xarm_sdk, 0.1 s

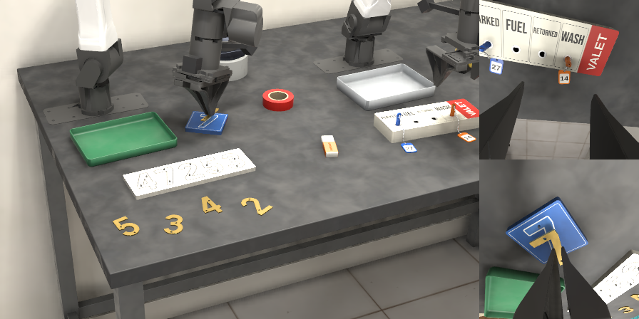R 214 -118 887, 14 -19 -97, 81 58 0, 7. L 397 294 963, 6 3 -100, 7 100 4, 75. Camera 1457 -604 1599, -78 34 -52, 40 92 1
right.set_servo_cartesian([214.0, -117.7, 887.3, 179.8, 13.9, 125.6])
right.set_gripper_position(75)
left.set_servo_cartesian([396.5, 294.5, 962.6, 177.9, 3.3, 175.9])
left.set_gripper_position(850)

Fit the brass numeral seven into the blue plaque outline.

right.set_servo_cartesian([210.4, -117.1, 883.2, 178.9, 14.2, 125.0])
right.set_gripper_position(0)
